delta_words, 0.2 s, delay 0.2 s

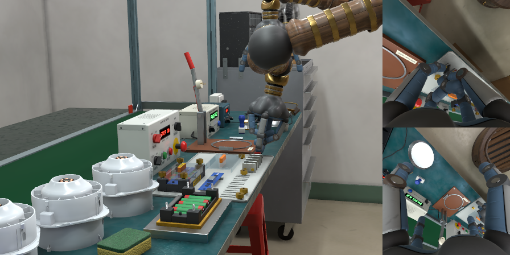R 295 151 1985, 0 100 0, -32 0 -95, 195, tips 0 -110 179, 109 0 179, 0 109 179, -109 0 179. L 215 390 1667, -24 97 -8, 93 20 -31, 0, tips 0 -16 154, 15 0 179, 0 24 112, -15 0 179. Base. Camera 426, -1 18 98, 100 3 0

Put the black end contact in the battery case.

Rt500500500m500500500r500500500 L down 2 away 1t500499500i500500500m500501502r500500500 B500500500
